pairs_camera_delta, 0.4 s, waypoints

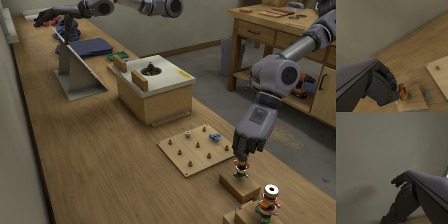R -430 -294 1007, -55 79 28, -84 -51 -20, 96, tips 15 -12 123, 26 105 124, 5 106 125, -16 106 122, -40 102 103. L 204 108 729, 3 85 53, 69 -40 60, 18, tips 16 -28 125, 22 -61 126, 5 -61 125, -12 -42 56, -28 -40 51. Base. Camera 1463, -3 -85 -53

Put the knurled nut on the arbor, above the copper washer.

R: position x=+0 y=+0 z=+0 | L: position x=+2 y=+1 z=+0 rotation rx=+1.2 ry=+29.8 rz=+18.6 grip=-15 thumb thumb_x=+0 thumb_y=-16 thumb_z=-4 index index_x=-1 index_y=+10 index_z=-3 middle middle_x=+0 middle_y=+6 middle_z=-2 ring ring_x=+0 ring_y=+0 ring_z=+0 little little_x=+0 little_y=+0 little_z=+0 | base forward=+0 left=+0 turn_left=+0.0
